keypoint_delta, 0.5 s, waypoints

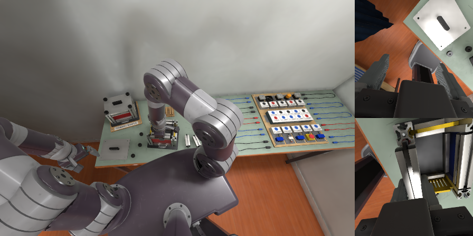R -87 737 300, 1 100 0, 7 0 100, 29. L -440 673 146, -1 100 0, 79 0 61, 94. Base. Camera 890, 0 87 49, 100 0 0

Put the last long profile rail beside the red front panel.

R501511500500500509498500490 L500500500500500500500500500 B500500500
